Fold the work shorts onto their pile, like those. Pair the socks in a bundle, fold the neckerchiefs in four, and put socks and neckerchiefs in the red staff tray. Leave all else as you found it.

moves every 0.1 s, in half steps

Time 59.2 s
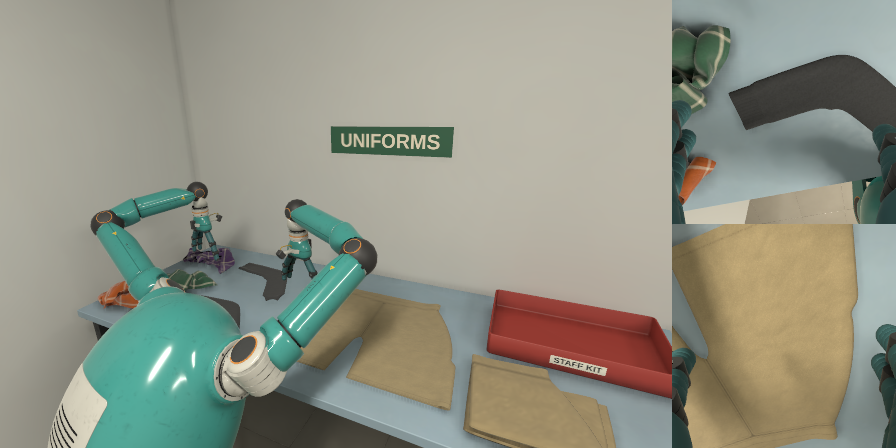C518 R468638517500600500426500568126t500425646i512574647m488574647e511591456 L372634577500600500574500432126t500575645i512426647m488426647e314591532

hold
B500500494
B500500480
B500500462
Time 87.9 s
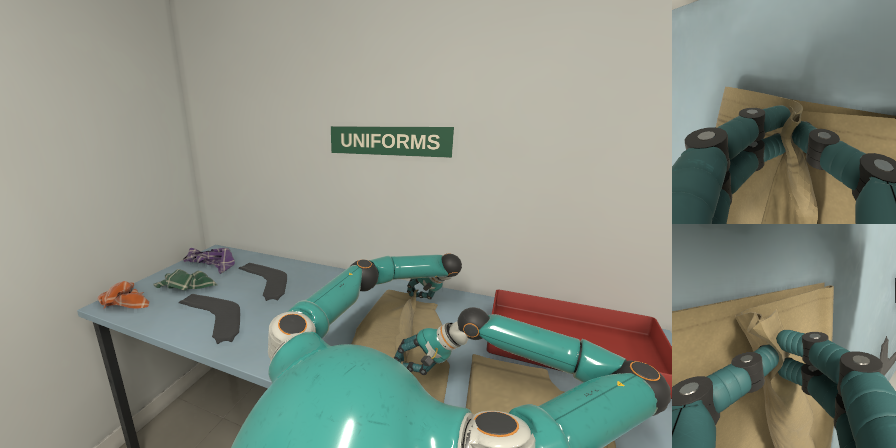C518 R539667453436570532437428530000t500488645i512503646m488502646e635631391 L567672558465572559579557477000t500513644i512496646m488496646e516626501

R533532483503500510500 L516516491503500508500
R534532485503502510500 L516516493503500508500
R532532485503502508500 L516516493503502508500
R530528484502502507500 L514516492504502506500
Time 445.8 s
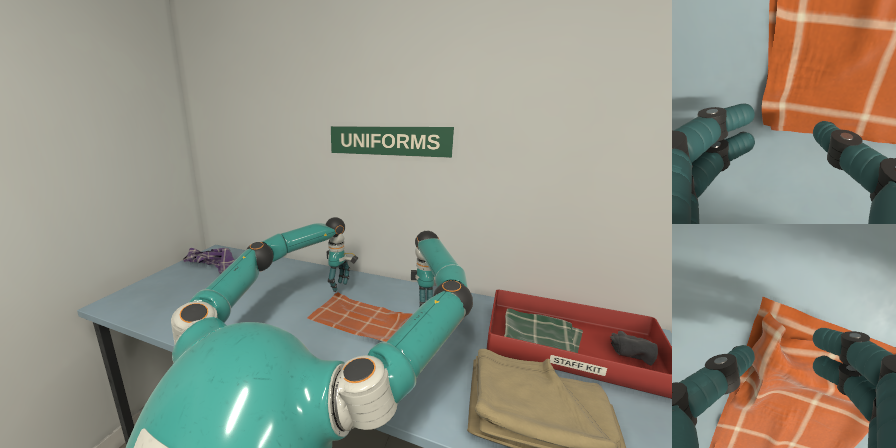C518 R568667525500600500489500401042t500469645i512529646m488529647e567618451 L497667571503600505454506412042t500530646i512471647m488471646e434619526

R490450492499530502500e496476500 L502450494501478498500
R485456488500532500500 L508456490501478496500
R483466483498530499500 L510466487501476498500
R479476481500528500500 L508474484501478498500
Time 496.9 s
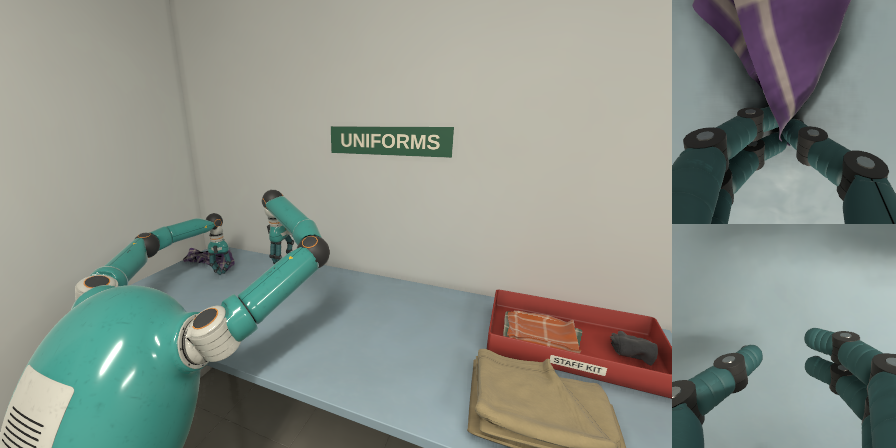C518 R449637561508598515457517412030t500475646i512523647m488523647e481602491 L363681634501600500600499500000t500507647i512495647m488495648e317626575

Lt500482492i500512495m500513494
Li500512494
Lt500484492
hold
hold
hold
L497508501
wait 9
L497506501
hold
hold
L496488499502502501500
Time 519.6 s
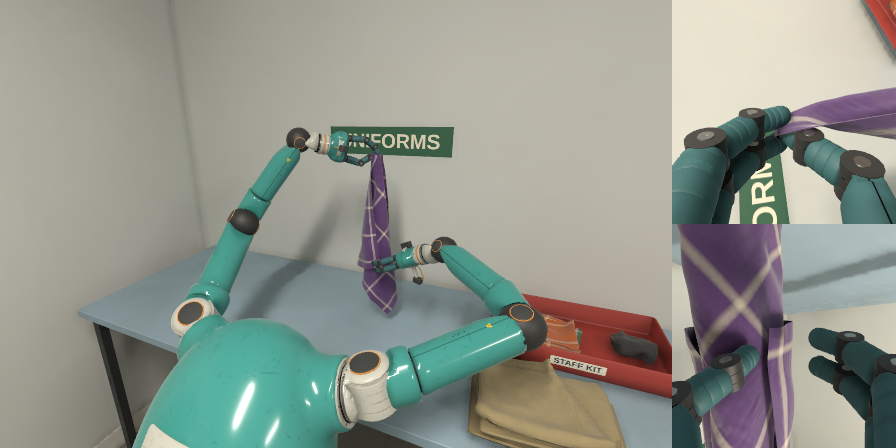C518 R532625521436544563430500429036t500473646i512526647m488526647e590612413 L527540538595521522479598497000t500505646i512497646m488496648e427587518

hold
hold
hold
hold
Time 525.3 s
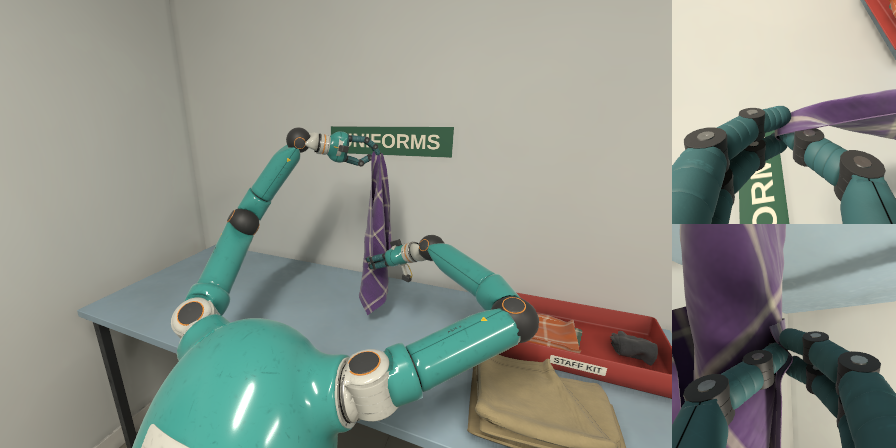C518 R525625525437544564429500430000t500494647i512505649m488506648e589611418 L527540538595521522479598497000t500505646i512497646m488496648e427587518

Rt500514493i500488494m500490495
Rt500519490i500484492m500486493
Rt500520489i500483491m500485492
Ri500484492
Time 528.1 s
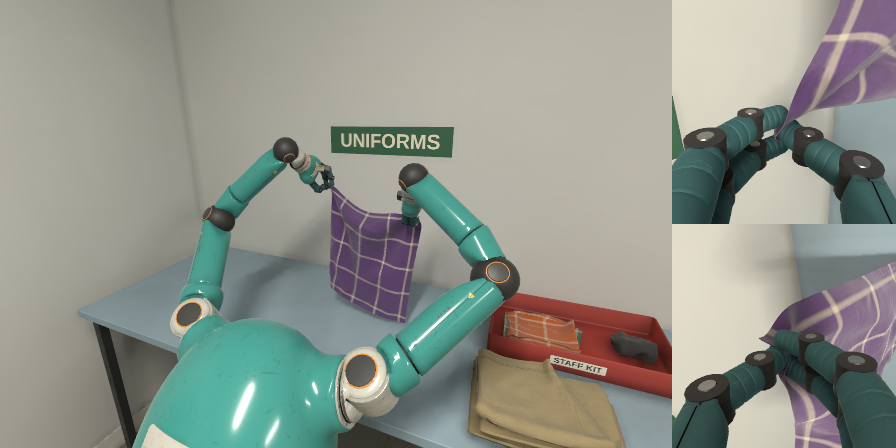C518 R555586517519567572459572444000t500496646i512501647m488505647e578590422 L489568555544558568469581451000t500504646i512495647m488497647e409584518

R509454516495506470500e467478545 L473542513489484506500
R508460514495506474500 L479538511491486507500
R505468510497504481500 L486530509493490506500
R503476508499502487500 L491518505497494503500
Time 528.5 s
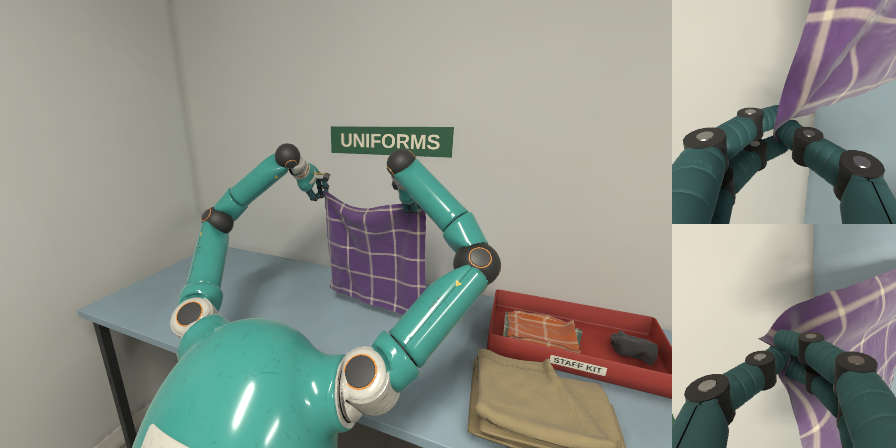C518 R557578520531565569469576443000t500497646i512501647m488505647e571585430 L485575557536564568470577444000t500504646i512495647m488498647e407586519

R502488505 L495510502
hold
R500500500
hold
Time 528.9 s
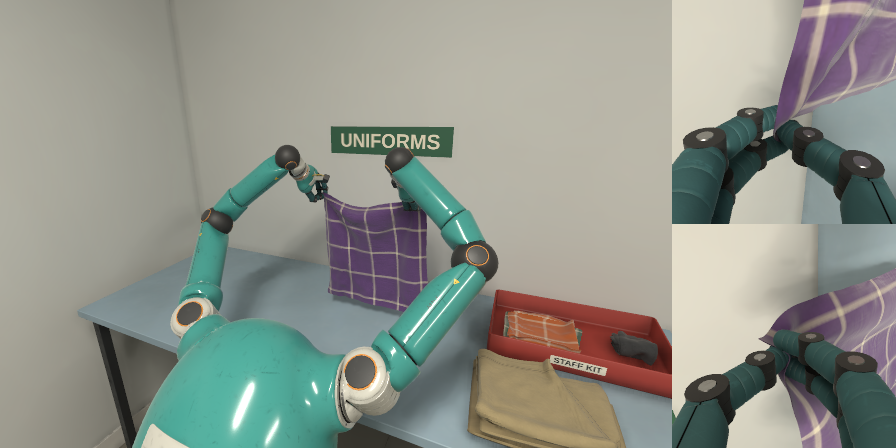C518 R557576521534564569471577443000t500497646i512501647m488506647e570584430 L484576558535564568471577443000t500504646i512495647m488498647e407587520

hold
hold
hold
hold
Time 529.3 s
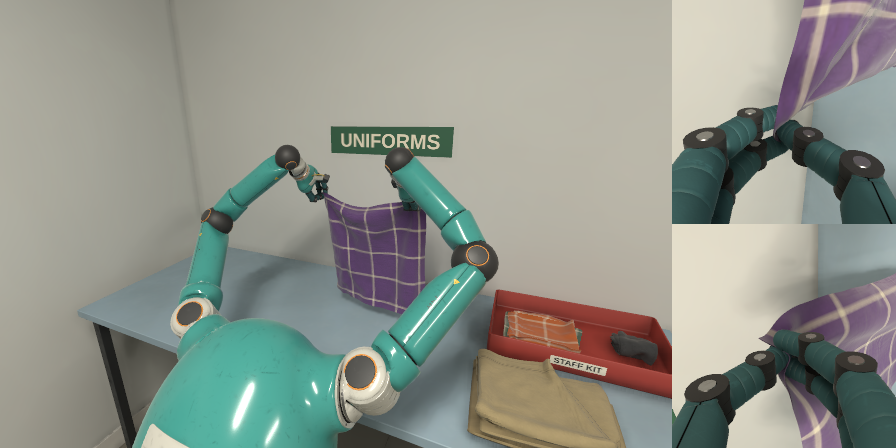C518 R557576521534564569471577443000t500497646i512501647m488506647e570584430 L484576558535564568471577443000t500504646i512495647m488498647e407587520

hold
hold
hold
hold
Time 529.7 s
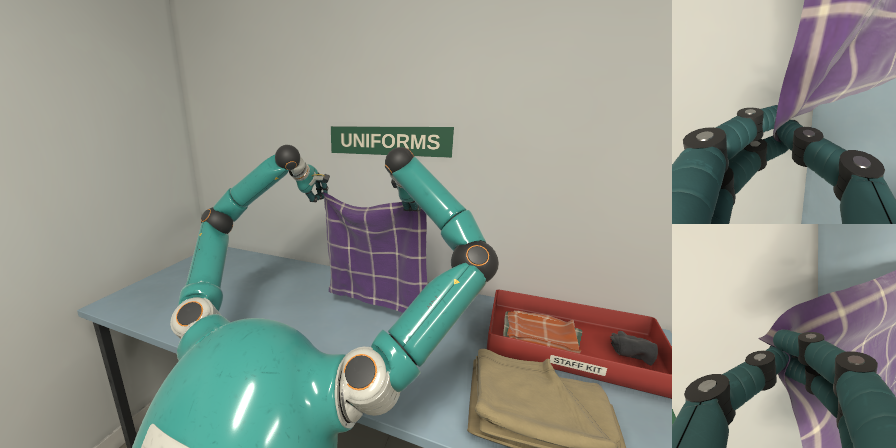C518 R557576521534564569471577443000t500497646i512501647m488506647e570584430 L484576558535564568471577443000t500504646i512495647m488498647e407587520

hold
hold
hold
hold
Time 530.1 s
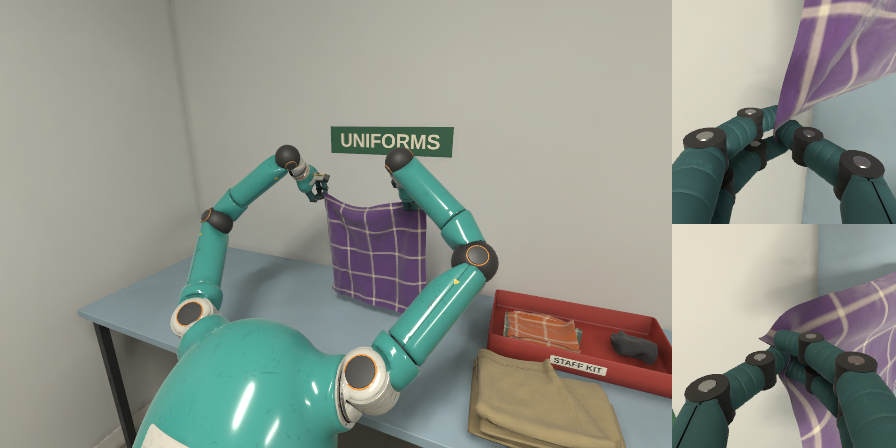C518 R557576521534564569471577443000t500497646i512501647m488506647e570584430 L484576558535564568471577443000t500504646i512495647m488498647e407587520

hold
hold
hold
hold
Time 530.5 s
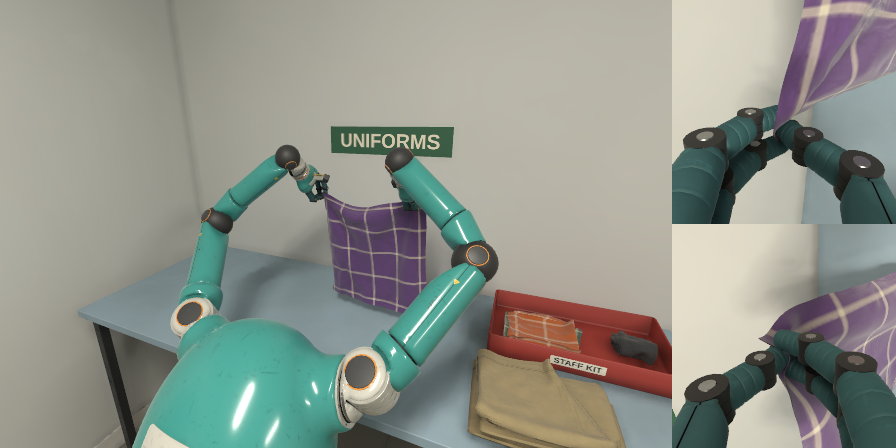C518 R557576521534564569471577443000t500497646i512501647m488506647e570584430 L484576558535564568471577443000t500504646i512495647m488498647e407587520

hold
hold
hold
hold
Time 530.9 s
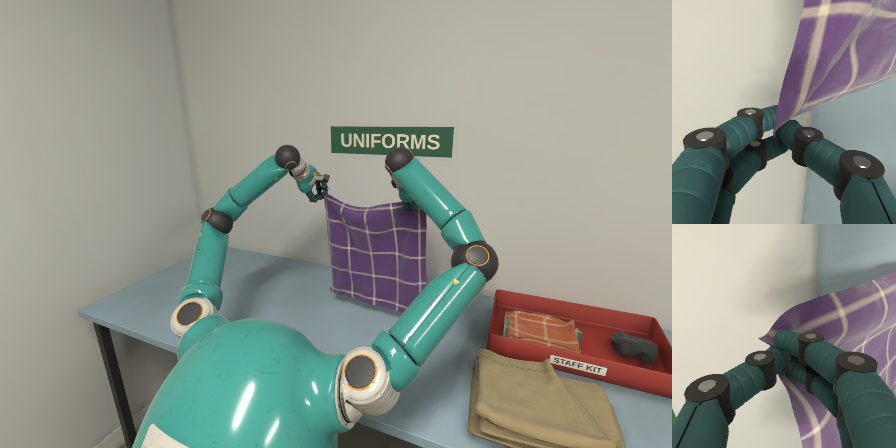C518 R557576521534564569471577443000t500497646i512501647m488506647e570584430 L484576558535564568471577443000t500504646i512495647m488498647e407587520

R502500501 L499500502
R508502512501502498500 L504502512
R516504526 L511504528503500499500
R525508540503500497500 L518508546505500498500
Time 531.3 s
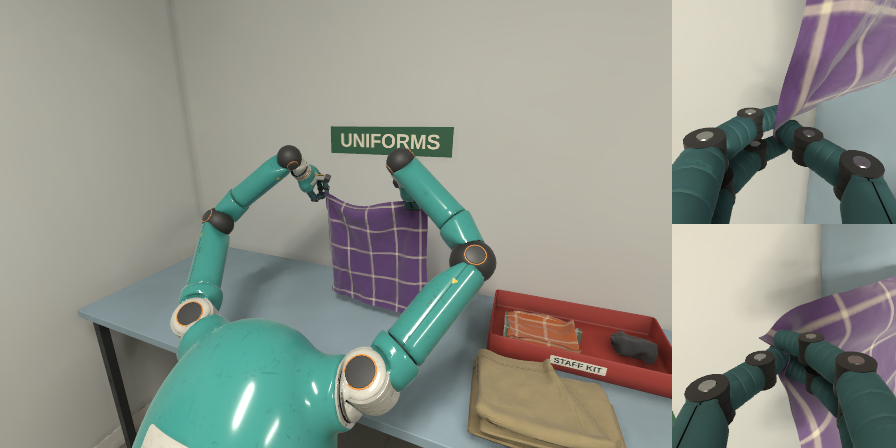C518 R559577523535564569471577444000t500497646i512501647m488506647e570584432 L485577560535563569471577444000t500504646i512495647m488498647e407587520

R534510550506500496500 L520510559505498498500
R538514556506500496500 L523512563506500496500
R536516557506500496500 L525514562506500496500
R531516557506502496500 L526516560506500496500
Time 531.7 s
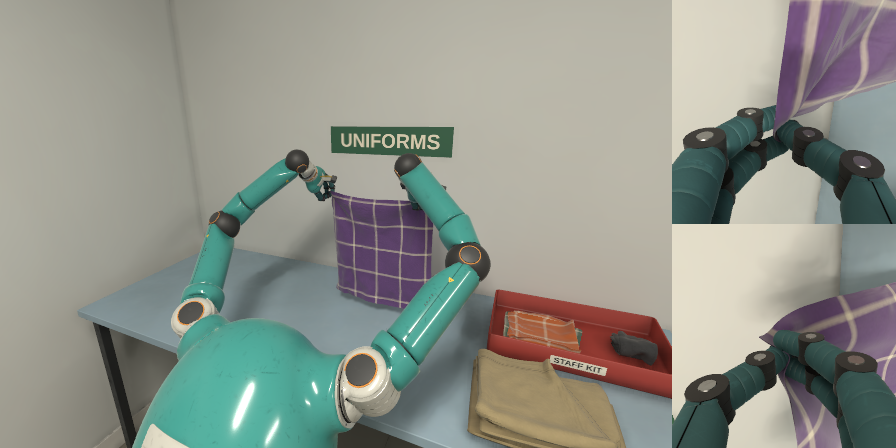C518 R566579535536560571473580446000t500497646i512501647m488506647e569587437 L490579574536560571473580446000t500504646i512495647m488498647e411590522

R532516556506502496500 L529516559506500496500
R531518557506500496500e489510523 L529518559508500497500
R531520557508500497500 L529520559508500497500
R529520557508500497500 L529520557508500497500
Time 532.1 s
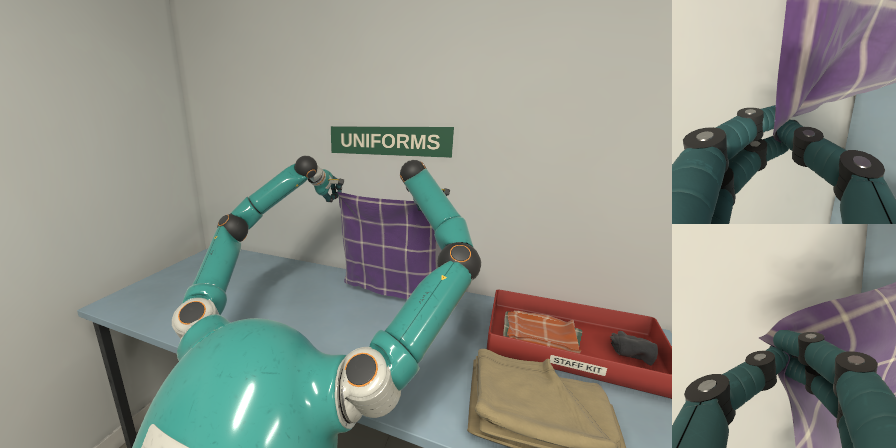C518 R573583547538556574475583450000t500497646i512501647m488506647e567590443 L496583586538556574475583450000t500504646i512495647m488498647e417594523

R529524557506500496500 L529522557506500496500
R527530551506500496500 L527530551506500496500
R520538538508500497500 L521540540508500497500
R503540503503500499500 L502540505502500501500
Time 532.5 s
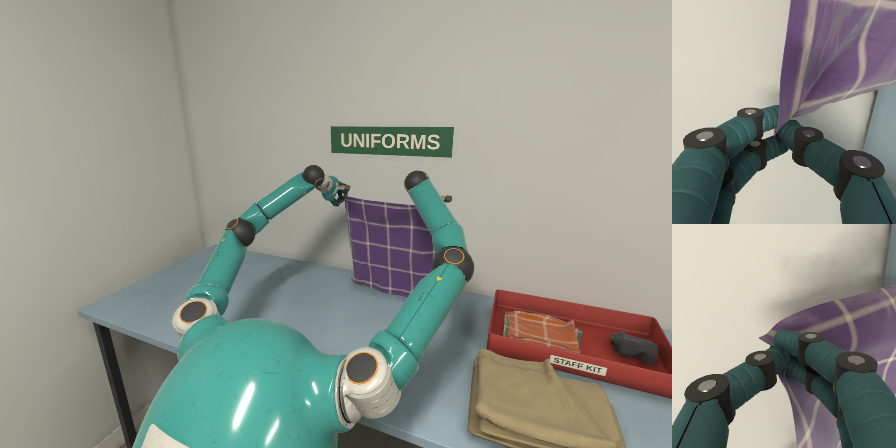C518 R579591559539551576477586454000t500497646i512501647m488506647e565595448 L502591598539551576476586454000t500504646i512495647m488498647e422598525

R484538470495500502500 L485538468494500504500
R475532449490500505500 L473532449490500505500
R472530446487500506500 L470532445487500506500
R474528447486500508500e521496468 L472530446487500506500
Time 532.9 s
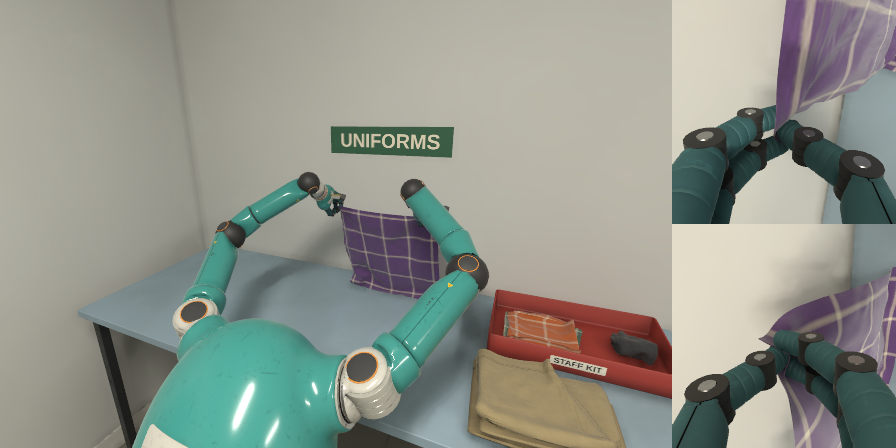C518 R573598548538558572474581448000t500497646i512501647m488506647e571597442 L497598587537558572474581448000t500504646i512495647m488498647e413601527

R472528446488500508500e519494469 L472530446487500506500
R472528446489500506500 L472530446487500506500e466500499
R473534449489500506500 L473532449489500506500e468498498
R474536451490500505500 L474534451491500507500
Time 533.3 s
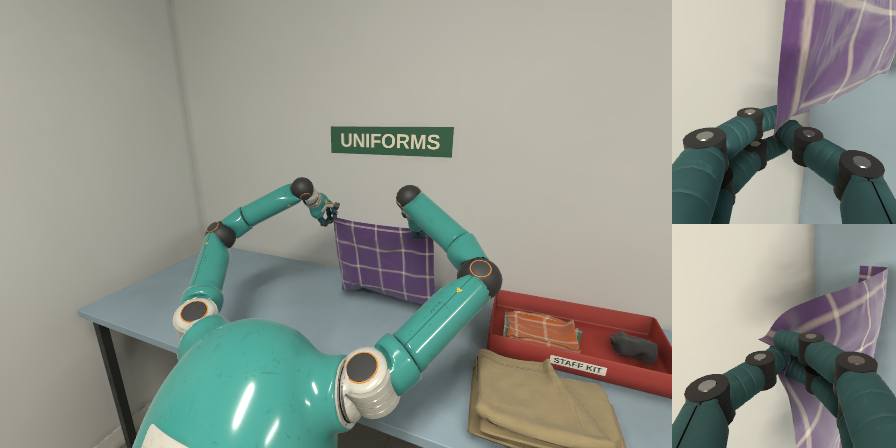C518 R567605536535565567470576442000t500497646i512501647m488506647e576597435 L491605575534565568470576442000t500504646i512495647m488498647e406601527

R476538452490500505500 L476540452489500506500
R475540454490500505500 L476540452490500505500
R477540454491500505500 L475540454491500505500
R477542454491500505500 L475542454491500505500
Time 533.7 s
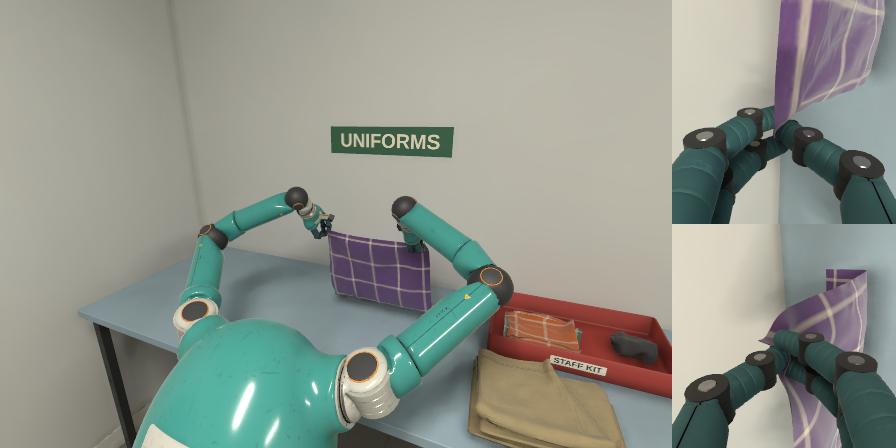C518 R562614526533570563468571437000t500497646i512501646m488506647e580599430 L485614565532571563468571437000t500504646i512495647m488498647e399603527

R477542454491500505500 L477544454490500505500
R476542456490500505500 L477542454490500505500
R476542456490500505500 L477544454490500505500
R476544456489500506500 L476544456489500506500
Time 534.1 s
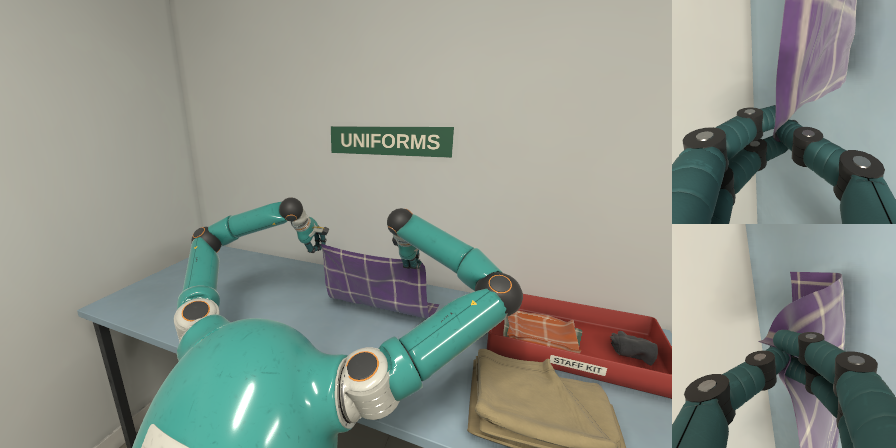C518 R558623517531575559466566433000t500497646i512501646m488505647e583601426 L481623556530575559466566433000t500504646i512495647m488497647e394605527

R478546457487500506500e507502481 L478544457487500506500
R478546457487500506500 L478546457487500506500
R477546459487500506500 L478546457486500508500
R478546457486500508500 L478544457486500508500e486502497
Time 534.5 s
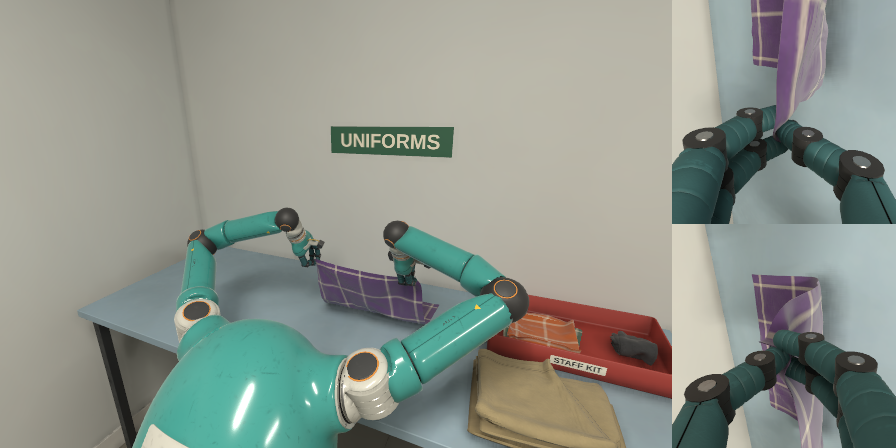C518 R552634506527582551463557427000t500496646i512501646m488505647e584602422 L476634545526582550463557427000t500503645i512494647m488497647e390607527

R478544457486500508500 L476546456486500508500
R477542454486500508500 L475542454487500506500
R475540454486500508500 L475538454486500508500
R474534451484500509500 L474534451484500509500
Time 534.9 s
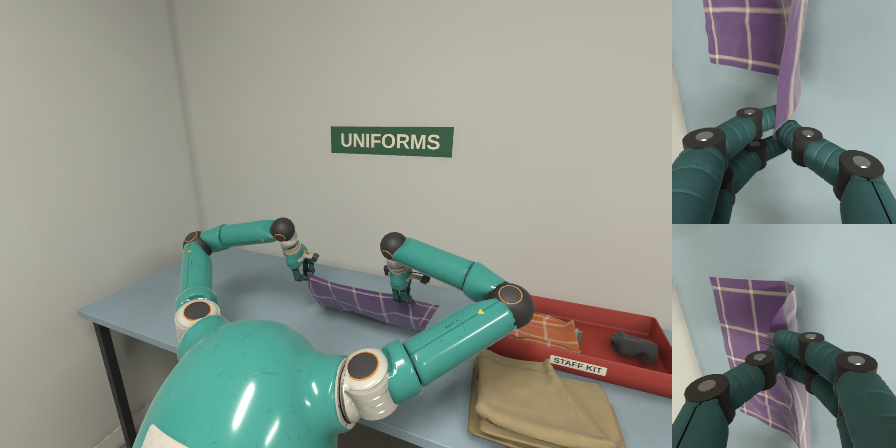C518 R547643496522588542460548422000t500496646i512501646m488505647e586604419 L470643535522588542460547422000t500503645i512494647m488497647e387608526

R475530449481500510500 L475532449481500510500
R474528447479500511500 L474528447479500511500
R471524448479500511500e501494492 L474524447479500511500
R473520453481498510500 L474518451481500510500
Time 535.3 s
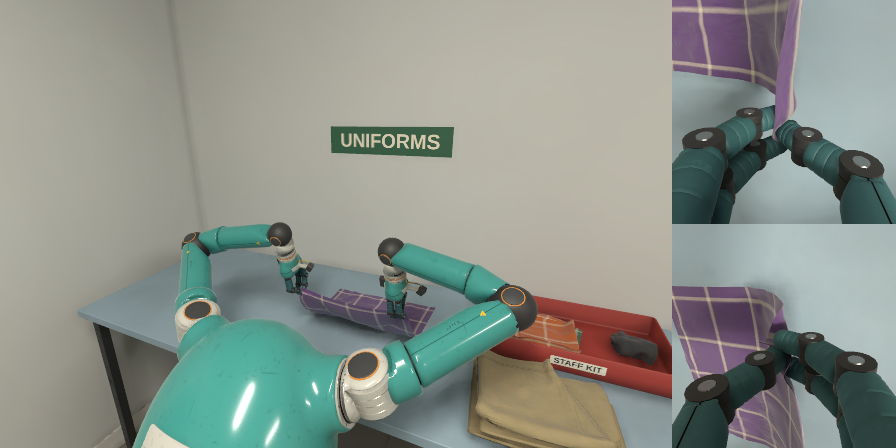C518 R541649484515595529457532416000t500496646i512501646m488505647e587604418 L464649523515595528457532416000t500503645i512494647m488497647e386609526

R477516459484500509500 L476514458484500509500
R483512467486500508500 L483510467486500508500
R490506477490500505500 L489508479491500505500
R494504487 L496504488495500502500
